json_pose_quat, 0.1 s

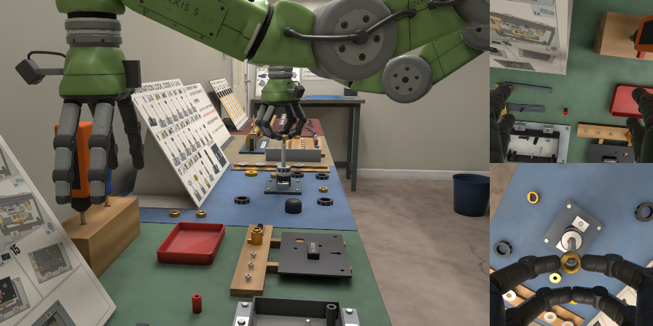R 445 -153 123, 0 -1 -100, 43 90 -1, 17, tips 19 -17 131, 18 16 130, -18 6 130, -18 -6 130. L 344 436 178, 0 0 -100, 54 -84 0, 126, tips 18 74 147, 18 -74 147, -18 -74 147, -18 74 147. Base. Camera -80 744 306, 56 -80 -23, -82 -58 -1
{"right": {"position": [0.445, -0.153, 0.123], "rotation": [0.000, -0.222, -0.975, 0.007], "gripper": 0.017, "thumb": [0.019, -0.017, 0.131], "index": [0.018, 0.016, 0.130], "middle": [-0.018, 0.006, 0.130], "ring": [-0.018, -0.006, 0.130]}, "left": {"position": [0.344, 0.436, 0.178], "rotation": [0.000, -0.959, -0.283, 0.001], "gripper": 0.126, "thumb": [0.018, 0.074, 0.147], "index": [0.018, -0.074, 0.147], "middle": [-0.018, -0.074, 0.147], "ring": [-0.018, 0.074, 0.147]}, "base": [0.000, 0.000, 0.000]}

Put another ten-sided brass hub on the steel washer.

{"right": {"position": [0.445, -0.153, 0.112], "rotation": [-0.001, -0.222, -0.975, 0.007], "gripper": 0.002, "thumb": [0.019, -0.014, 0.130], "index": [0.018, 0.012, 0.129], "middle": [-0.018, 0.004, 0.129], "ring": [-0.018, -0.003, 0.129]}}
